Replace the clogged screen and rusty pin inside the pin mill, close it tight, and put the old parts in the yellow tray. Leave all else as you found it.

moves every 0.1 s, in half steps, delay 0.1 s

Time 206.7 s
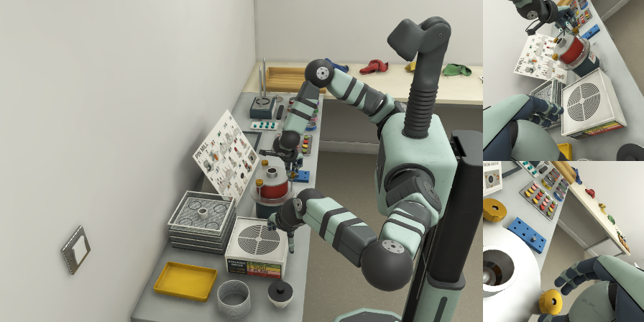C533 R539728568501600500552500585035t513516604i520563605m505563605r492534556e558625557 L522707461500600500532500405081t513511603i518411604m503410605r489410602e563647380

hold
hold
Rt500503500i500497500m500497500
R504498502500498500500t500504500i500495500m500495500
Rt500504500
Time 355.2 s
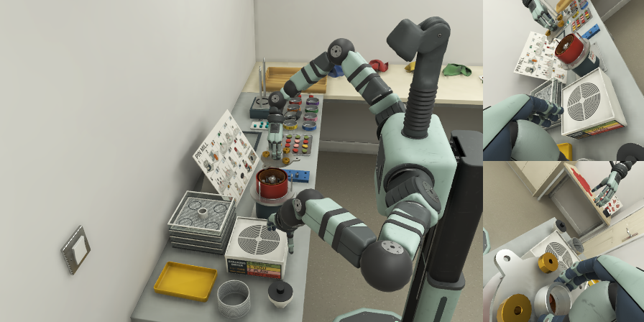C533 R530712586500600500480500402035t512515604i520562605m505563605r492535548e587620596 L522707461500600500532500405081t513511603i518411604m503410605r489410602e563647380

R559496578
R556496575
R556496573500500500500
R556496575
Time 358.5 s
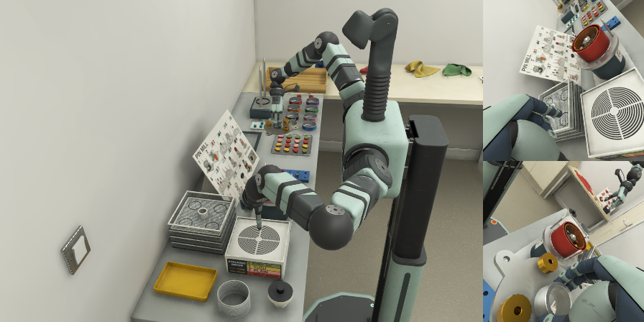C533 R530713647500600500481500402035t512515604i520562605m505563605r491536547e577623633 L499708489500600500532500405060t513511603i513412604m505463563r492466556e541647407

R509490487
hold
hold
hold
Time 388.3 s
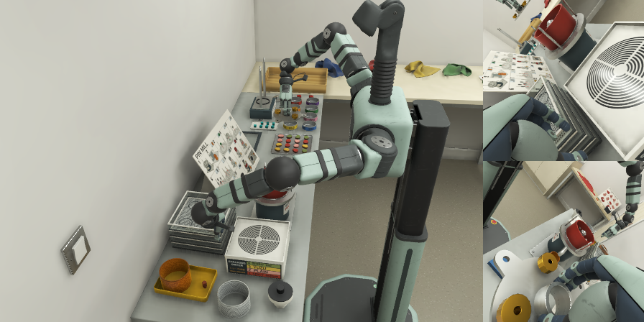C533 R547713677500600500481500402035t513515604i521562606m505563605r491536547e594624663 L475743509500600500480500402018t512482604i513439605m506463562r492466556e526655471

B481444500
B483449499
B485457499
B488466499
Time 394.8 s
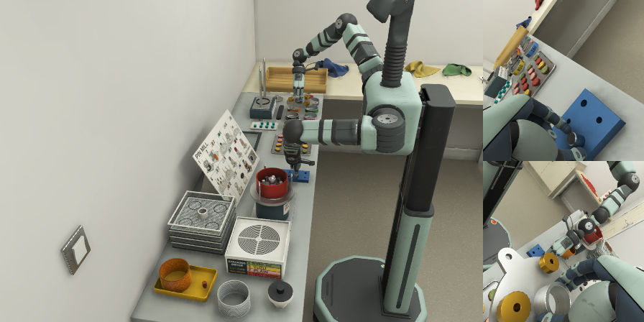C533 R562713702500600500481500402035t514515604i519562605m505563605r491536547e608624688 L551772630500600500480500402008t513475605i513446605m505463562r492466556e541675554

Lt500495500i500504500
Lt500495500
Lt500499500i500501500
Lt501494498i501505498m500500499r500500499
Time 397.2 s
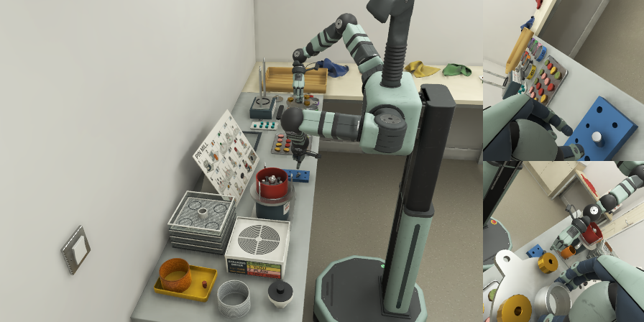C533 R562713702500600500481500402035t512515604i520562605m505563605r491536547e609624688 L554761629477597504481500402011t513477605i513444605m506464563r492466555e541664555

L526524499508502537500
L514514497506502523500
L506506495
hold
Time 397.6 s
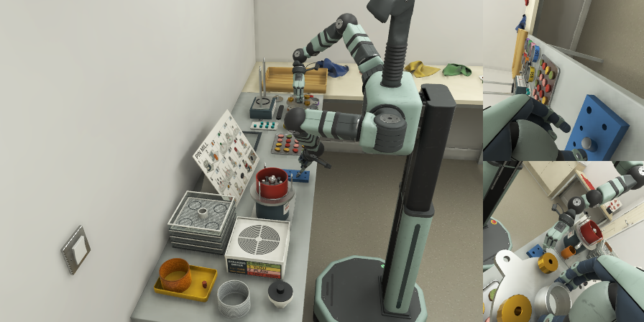C533 R562713702500600500481500402035t512515604i520562605m505563605r491536547e608624688 L557765629460591508480500402015t513480605i512441605m506464563r492466555e543667560

L502498498
Lt500499500
L502506500501500506500t500497500i500501500e500516498
L498516500503500512500t501492498i501506499m500500499r500500499e502532498
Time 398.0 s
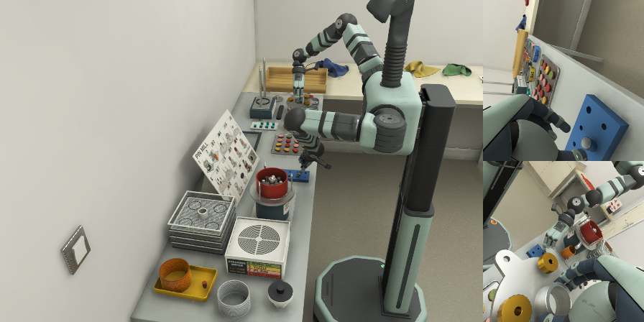C533 R562713702500600500481500402035t512515604i520562605m505563605r491536547e608624688 L557765629459591508480500402014t513479605i512441605m506464563r492466555e543668560

L496522498503500512500t500499500i500501500m499500500r500500501e502534496
L494520499503500508500t500502500i500500501e504530500
L492520499r500500501e504526500
L492518499500500502500e504520502
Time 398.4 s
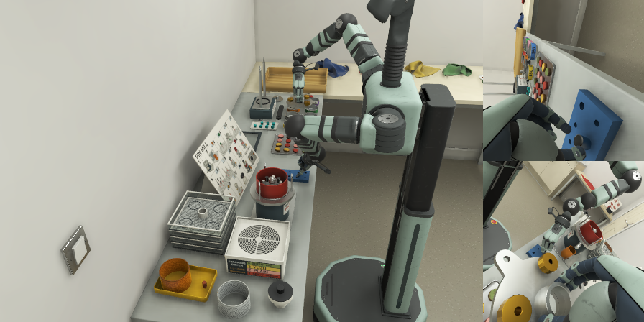C533 R562713702500600500481500402035t512515604i520562605m505563605r491536547e608624688 L555770629454588509480500402012t513478604i513442606m505464562r492466556e543675559

L494510499e502510500
L500504498i500501499
hold
L502498498
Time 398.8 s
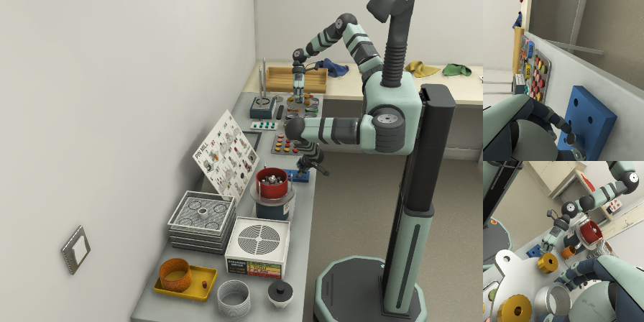C533 R562713702500600500481500402035t512515604i520562605m505563605r491536547e608624688 L554772630453588509480500402012t513479604i513443605m505464563r492466556e544676559

hold
Lt500496500i500503500
Lt500495500
Li500504500
Lt500496500i500504500
Lt500496500i500504500
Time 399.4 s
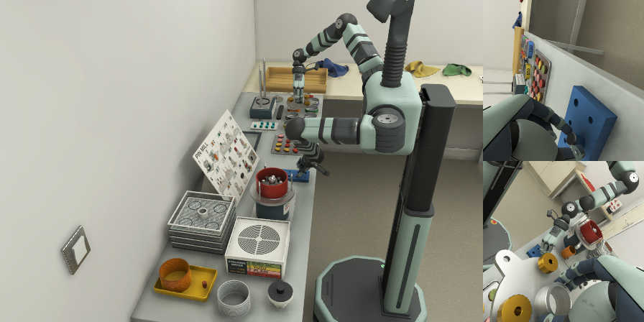C533 R562713702500600500481500402035t512515604i520562605m505563605r491536547e608624688 L554772630453588509480500402006t513474604i513447605m505464563r492466556e544676559

Lt500496500i500504500
Lt500496500i500504500
Lt499496500i500504500
Lt500496500i501505500
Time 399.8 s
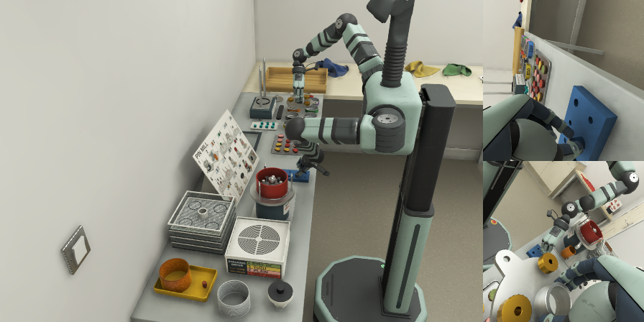C533 R562713702500600500481500402035t512515604i520562605m505563605r491536547e608624688 L554772630453588509480500402000t513469605i513452605m505464563r492466556e544676559

Lt500501500i501505500
Li501505500
Lt500495498i500504498m501500499r500500499
Lt501490497i501507497m501500498r500500498
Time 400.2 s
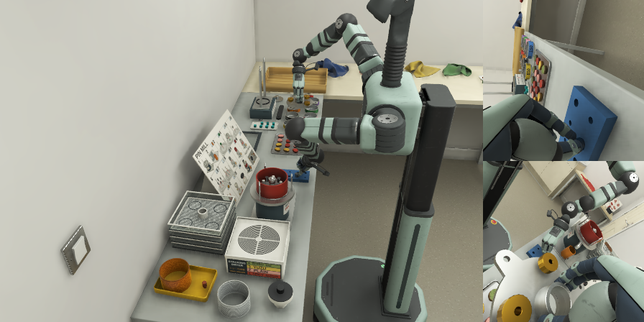C533 R562713702500600500481500402035t512515604i520562605m505563605r491536547e608624688 L554772630453588509480500402000t513469604i514457605m505464562r492466556e544676559

Lt500493498i500502498
Lt500503500i499492500m500499500
Lt500510500i498484501m500500501r500500501
Lt500512501i498485500
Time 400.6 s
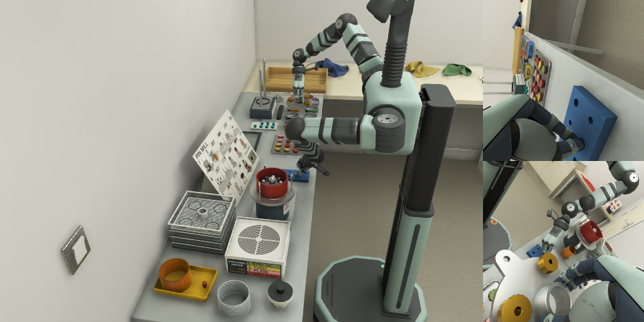C533 R562713702500600500481500402035t512515604i520562605m505563605r491536547e608624688 L554772630453588509480500402000t513468604i514456605m506463561r492466554e544676559

L506492497i499489500m500500501
L512482495
L510474495499500490500
L502472498496500478500
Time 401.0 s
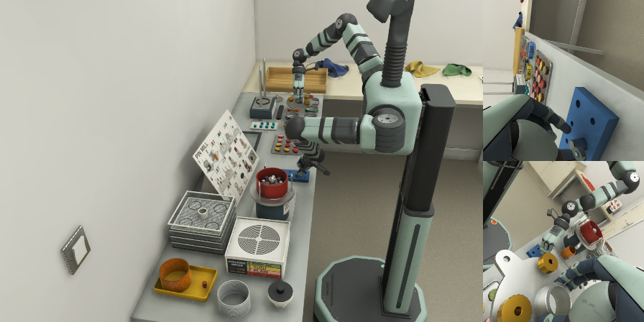C533 R562713702500600500481500402035t512515604i520562605m505563605r491536547e608624688 L555770629454588509480500402013t512479605i513442605m506463562r492466555e543674558

L492474499493500469500
Rt503531490m500484493 L488480499492500463500
L484486500492500461500
L482488502492500461500e492502481
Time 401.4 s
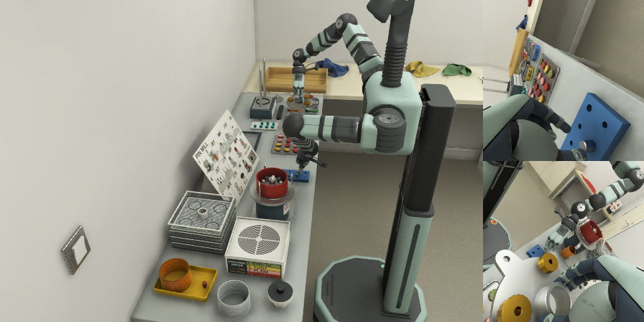C533 R562713702500600500481500402035t512515604i520562605m505563605r491536547e608624688 L554765630479598504480500402014t512479605i513442605m506463562r492466555e540670554

L484490502493500467500e494510484
L490492499493500473500e500506496
L494494499496500482500e502502500
L498496498499500492500
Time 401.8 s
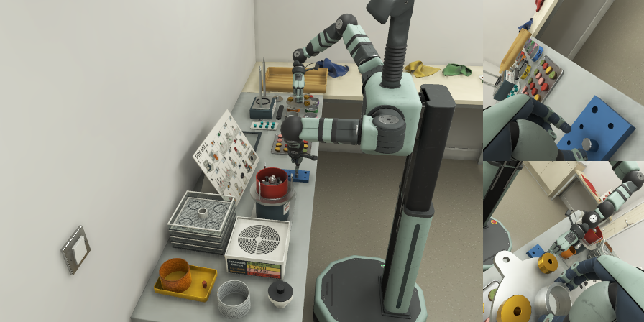C533 R562712702500600500481500402035t512515604i520562605m505563605r491536547e608623689 L551764630498600500480500402014t512479605i513442605m506463562r492466555e540670552

hold
hold
L502508498t500499500i500501500
L502520496
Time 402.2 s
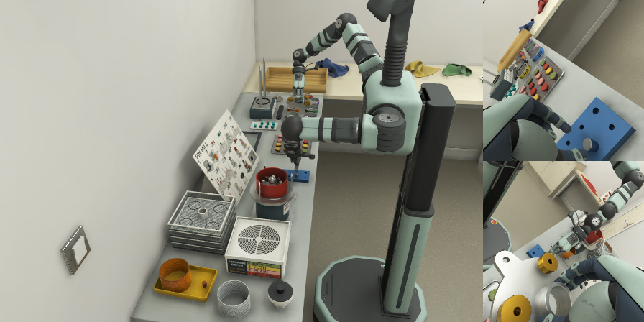C533 R562713702500600500481500402035t512515604i520562605m505563605r491536547e608623689 L551764630500600500480500402014t512479605i513442605m506463562r492466555e540671552

L504528496
L502526498
L502524498
L502520498
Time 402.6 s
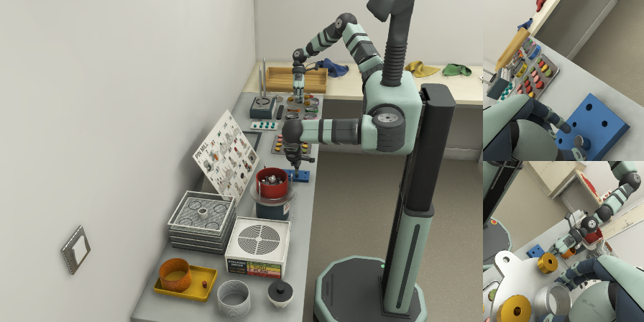C533 R562713702500600500481500402035t512515604i520562605m505563605r491536547e608623689 L551770630500600500480500402013t513479605i513443605m506463562r492466555e541675553

L502512498
hold
hold
hold
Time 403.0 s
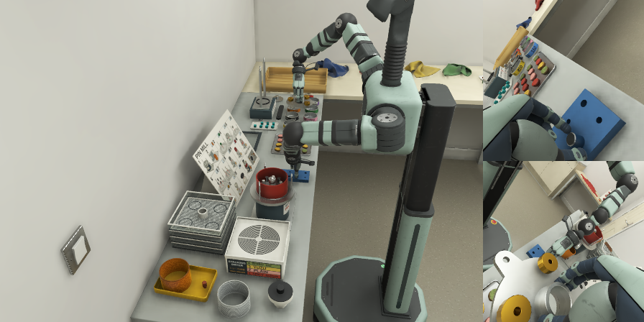C533 R562713702500600500481500402035t512515604i520562605m505563605r491536547e608623689 L551772630500600500480500402013t513479605i513443605m506463562r492466555e541677553

Lt500495500i500503500
Rt504531490m500484495 Lt500494500i500505500
Lt500494500i500505500
Lt500494500i500505500
Lt500494500i501505500
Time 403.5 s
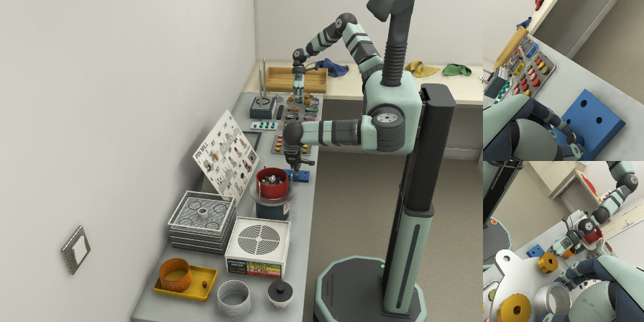C533 R562713702500600500481500402035t513515604i520562605m505563605r491536547e608623689 L551772630500600500480500402004t513472605i513448606m506463562r492466555e541677553

Lt500496499i500503499
Lt501491497i502508497m500500499r500500499
Lt501486494i502513495m500500497r500500497
Lt501485494i502514495
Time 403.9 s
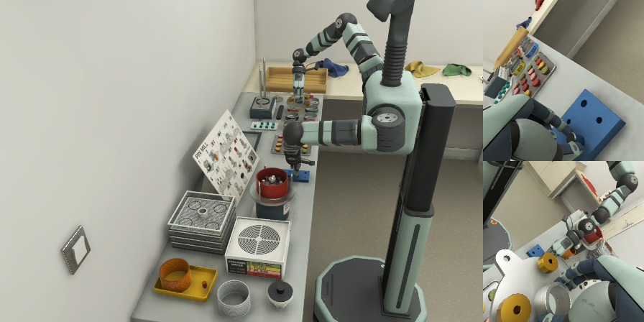C533 R562713702500600500481500402035t513515604i520562605m505563605r491536547e608623689 L551772630500600500480500402002t513471605i513449605m506463560r492466553e541677553

Li502515495m500500497
Lm500500497r500500498
Lr500500498
Lm500500497r500500498
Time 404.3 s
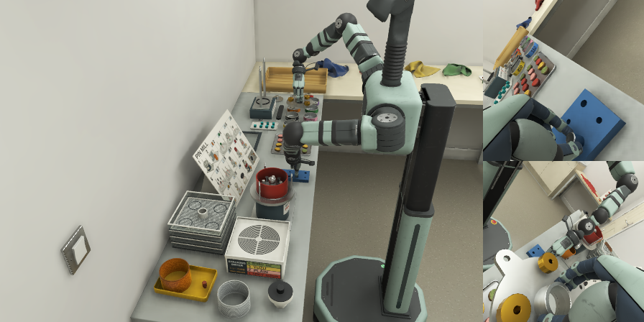C533 R562713702500600500481500402035t513515604i520562605m505563605r491536547e608623689 L551772630500600500480500402002t512471604i513449605m506463557r492466551e541677553

L502488496
L502476496m500500498r500500498
L502470498m500500498
L502468498
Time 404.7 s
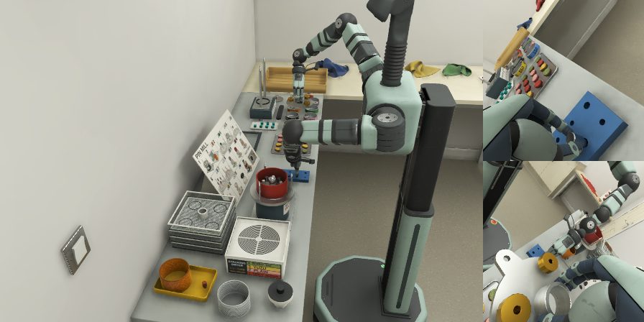C533 R562713702500600500481500402035t513515604i520562605m505563605r491536547e608623689 L551769630500600500480500402002t512471604i513449605m506463555r492466549e540674553

L502464496m500500498r500499498
L502460496e493476491
L499456492500496500500e493472489
L497452488500492500500e493468487
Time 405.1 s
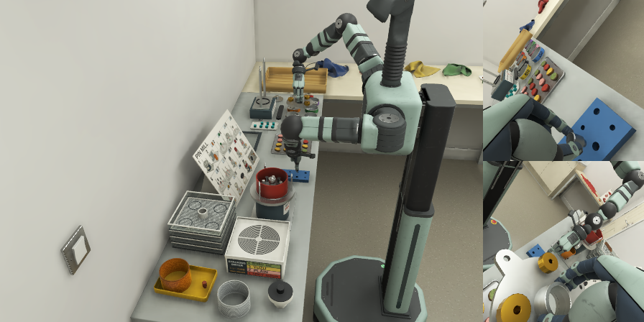C533 R562713702500600500480500402035t513515604i520562605m505563605r491536547e608624688 L551761630500600500481500402002t512471604i513449605m506463553r492465547e539668551

L494450484500484500500t502486495m500499499r499499500e490466481
Re502510500 L494454481500478500500e491472475
L490452477500476500500
L485446473500476500500
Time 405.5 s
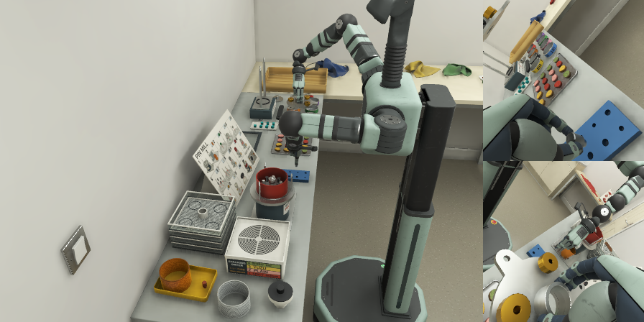C533 R562712702500600500481500402035t513515604i520562605m505563605r491536547e609624688 L549749626500600500497500400003t513471604i513449605m506462552r491464547e537661545

L478440458500476500500
L470428445500476500500
L463422431500476500500
L456422422500476500500e502448415
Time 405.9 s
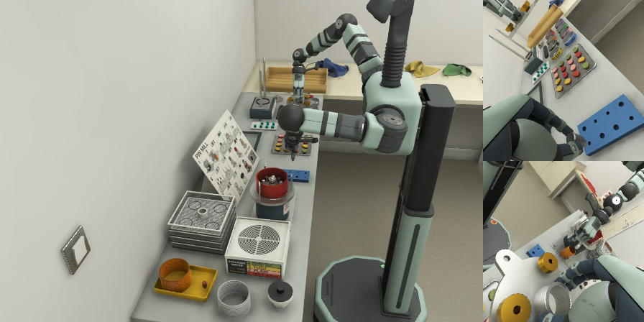C533 R562713702500600500481500402035t513515604i520562605m505563605r491536547e609624688 L543737616500600500512500401003t513471604i513449605m506462552r491464547e536649533

L451428416498476500500
L449434413498476500500
L446446407500474500500
L444458403500474500500
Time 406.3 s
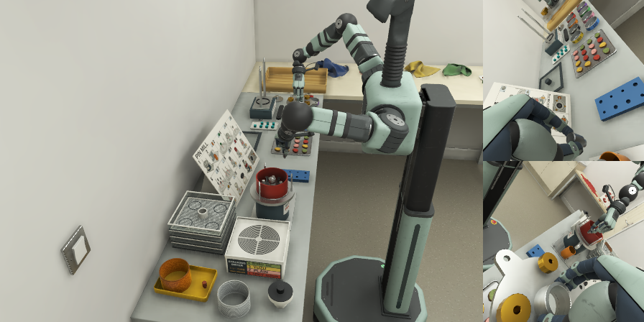C533 R562713702500600500481500402035t513515604i520562605m505563605r491536547e608624689 L532723598500600500530500405003t513471604i513449605m506462552r491464547e539639513

L440474400500476500500e527492409
L439488398500476500500e527508413
L442498403500476500500e526514423
L447506411500476500500
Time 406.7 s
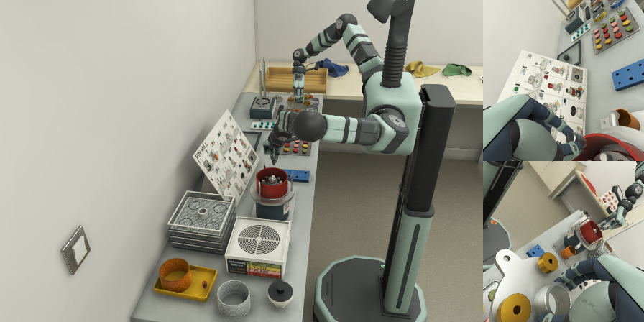C533 R562713702500600500481500402035t513515604i520562605m505563605r491536547e609624689 L519720577500600500547500412003t513471604i513449605m506462552r491464547e545640494

L461522434500482500500
L476534456500488500500
L490536479
L497530492500498502500
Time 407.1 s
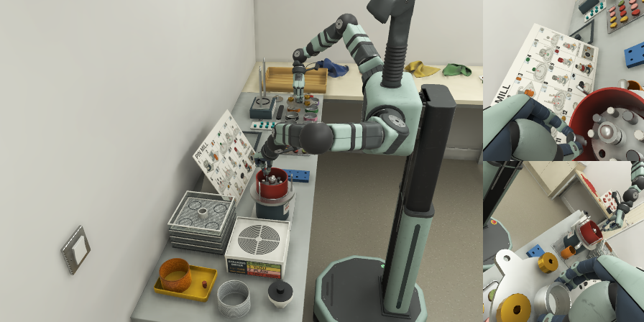C533 R562713702500600500481500402035t513515604i520562605m505563605r491536547e609624689 L513726567501600500555500417003t513471604i513449605m506462552r491464547e547644488

L502518498
hold
hold
hold
L504500496
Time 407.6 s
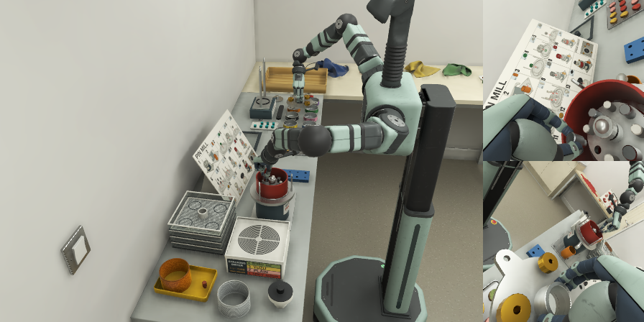C533 R562713702500600500481500402035t513515604i520562605m505563605r491536547e609624689 L513728567500600500555500417003t513471604i513449605m506462552r491464547e546645489

L503500492
L503502492
L503506494
L504510496
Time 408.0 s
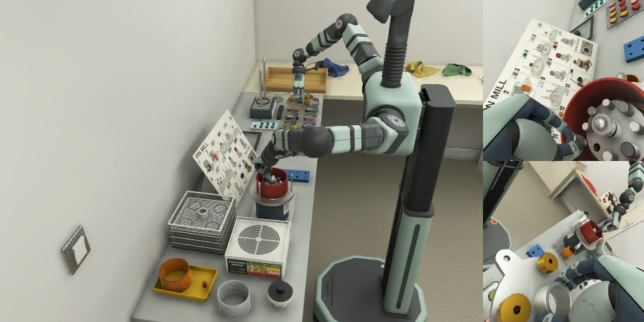C533 R562713702500600500481500402035t513515604i520562605m505563605r491536547e609624689 L513730566500600500555500417003t513471604i513449605m506462552r491464547e547645488

L502510498
L502510498
Rt502531490i499486497 L502510498
L502510498
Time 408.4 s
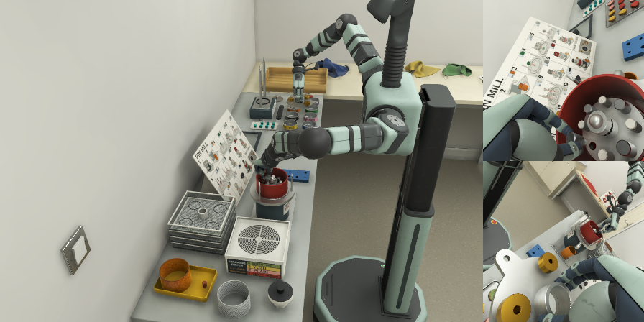C533 R562713702500600500481500402035t513515604i520562605m505563605r491536547e609624689 L513732567500600500555500417003t513471604i513449605m506462552r491464547e546647488

L502510498
L502510496
L502508496
L502508498
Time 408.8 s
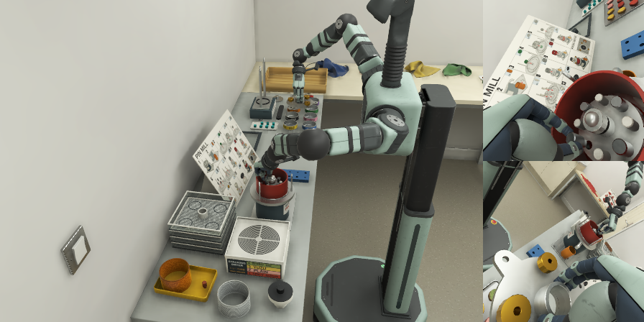C533 R562713702500600500481500402035t513515604i521562605m506563605r491536547e609624689 L513734566500600500555500417003t513471604i513449605m506462552r491464547e545648489

L502510498
L502510498
L502510498
L502510498
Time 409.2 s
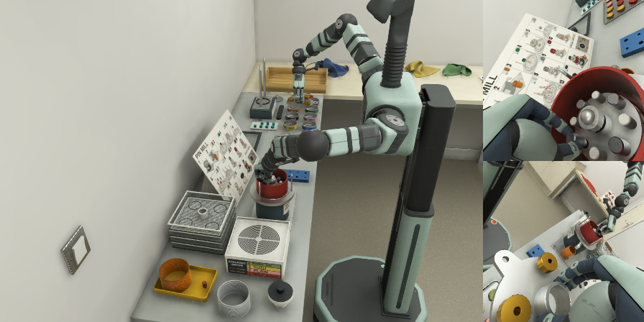C533 R562713702500600500481500402035t513515604i521562605m506563605r491536547e609624689 L513737567500600500555500417003t513471604i513449605m506462552r491464547e545649489

L504510498
L504508498
L502508498
L502508496
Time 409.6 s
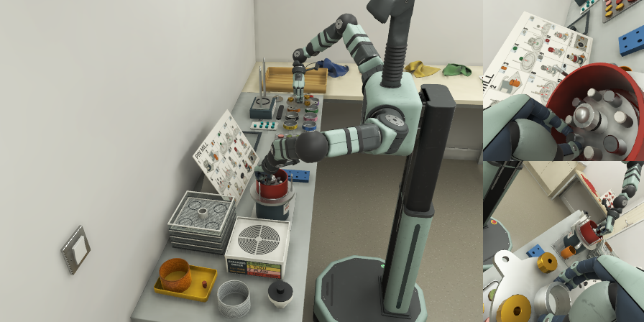C533 R562713702500600500481500402035t513515604i521562605m506563605r491536547e609624689 L513739567500600500555500417003t513471604i513449605m506462552r491464547e544650490

hold
L502498498
L502498498
hold
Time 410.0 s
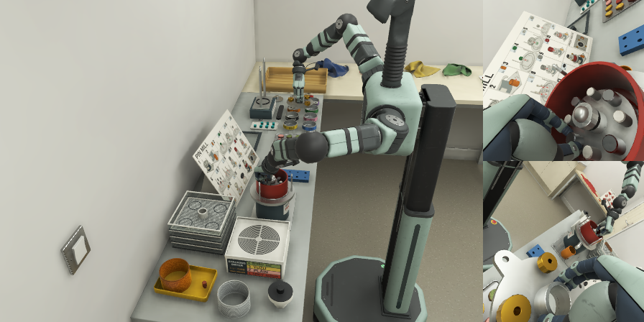C533 R562713702500600500481500402035t513515604i521562605m506563605r491536547e609624689 L513739567500600500555500417003t513471604i513449605m506462552r491464547e544650490

hold
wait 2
L502500496t502490497i502511496
Lt500497499i500503499
Rt504531490m499484494 Lt500501500i500499500
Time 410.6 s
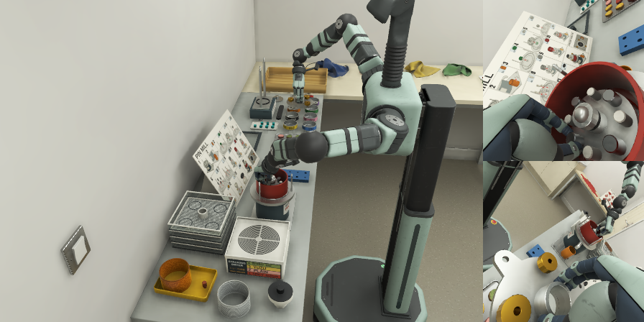C533 R562713702500600500481500402035t513515604i521562605m506563605r491536547e609624689 L513739567500600500555500417004t513472605i513449605m506462552r491464547e544650490

L502496496
L502484496i500499500
L502470498t500501500
L504458498t500503500i500497500
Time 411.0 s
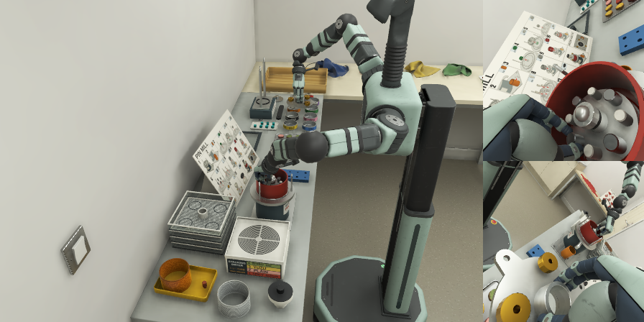C533 R562713702500600500481500402035t514515604i521562605m505563605r491536547e609624689 L513736566500600500555500417006t513473605i513447606m506462552r491464547e545649489

L504450498t500508500i500493500m500500502r500501503
L504448498t500510500i500491500m500501506r501502505
L499454488t500511500i500490500m500501507r501502505
L482468440500496500500t500511500i500490500m499501506r500501505
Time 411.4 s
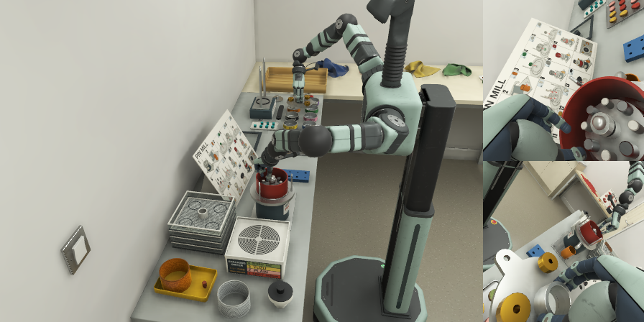C533 R562713702500600500481500402035t514515604i521562605m505563605r491536547e609624689 L513727567500600500555500416017t513481605i513439606m506463556r491466551e548643487

L467486387500492500500t500512500i500489500m499500504e551514425
L462500365502484500500t500512500i500489500m500500503r500500502e558528420
L463508369502478500500t500508500i500493500m500500502e554528434
L464512379500476500500r500500501e545524451
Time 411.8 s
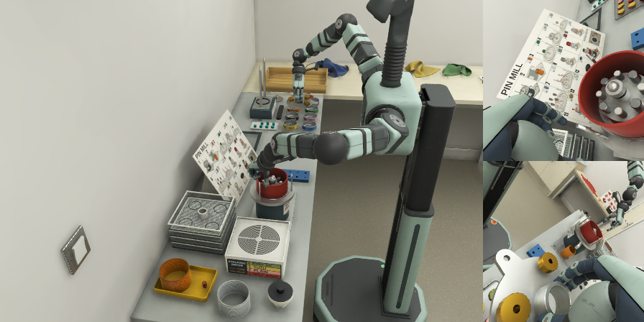C533 R562713702500600500481500402035t514515604i521562605m505563605r491536547e609624689 L506725545500600501562500421038t513495605i513426606m505463562r491466555e559647472

L464514385498476500500e540526460
L464518385498476500500
L464518385500476500500
L464520383500474500500
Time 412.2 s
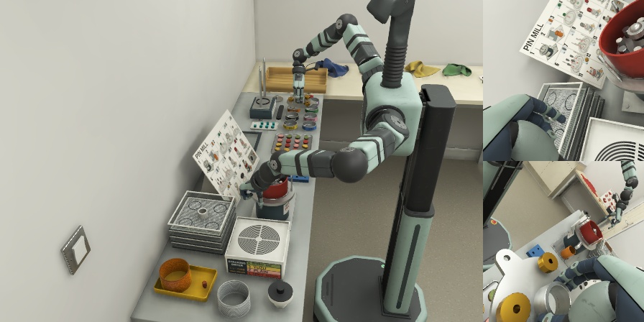C533 R562713702500600500481500402035t514515604i521562605m505563605r491536547e609624689 L499728520500600500575500433041t513498605i513424606m505463562r491466556e568652464

L464520381500474500500
L464520381500476500500
L464520383500476502500
L464522385500476502500
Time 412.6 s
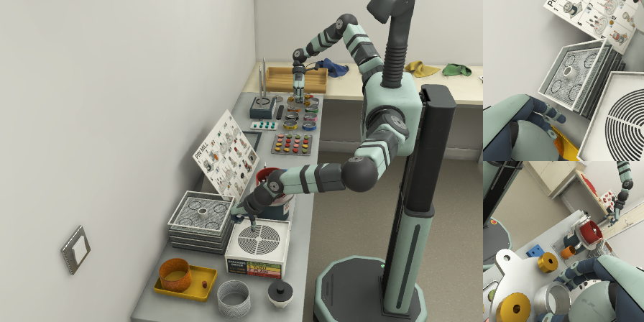C533 R562712702500600500481500402035t514515604i521562605m505563605r491536547e609624689 L491733495500600500585500448041t513498605i513424606m505463562r491466556e571656461

L465524387500474500500
L467532395500474500500
Rt502531490i497485497 L471538408500476500500
L478544426500476500500
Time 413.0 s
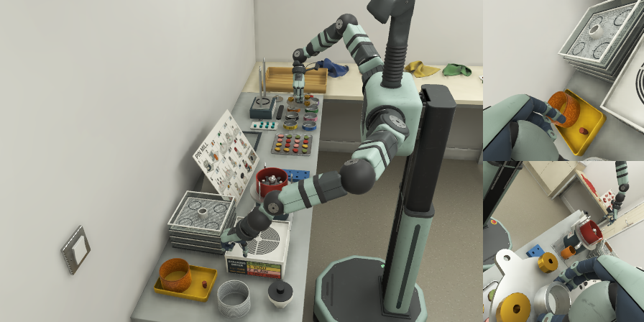C533 R562713702500600500481500402035t514515604i520562606m505563605r491536547e609624689 L483740470501600501594500466041t513498605i513424606m505463562r491466556e567658463

L484548443500476500500
L490556461500480502500
L494558477500488502500
L499550488
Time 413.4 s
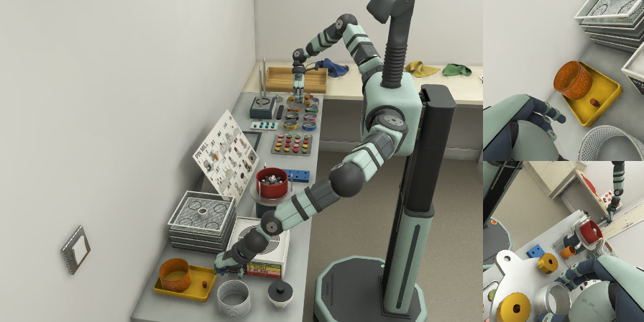C533 R562713702500600500481500402035t514515604i519562606m505563605r491536547e609624689 L480750461500600501598500479041t513498605i513424606m505463562r491466556e562664467

L500536496500498500500
L502518500
hold
Rt501531490i499485496 L504498500
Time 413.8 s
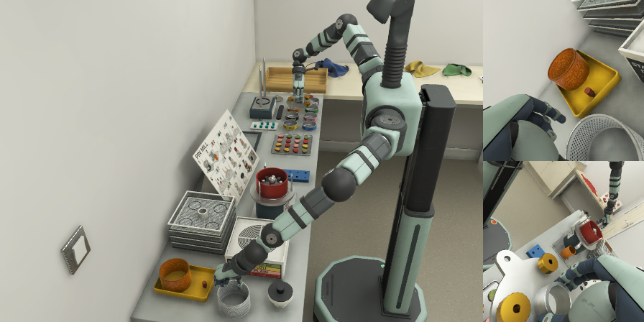C533 R562713702500600500481500402035t514515604i519562606m505563605r491536547e609624689 L480757460500600501598500480041t513498605i513424606m505463562r491466556e560668469

hold
hold
hold
hold
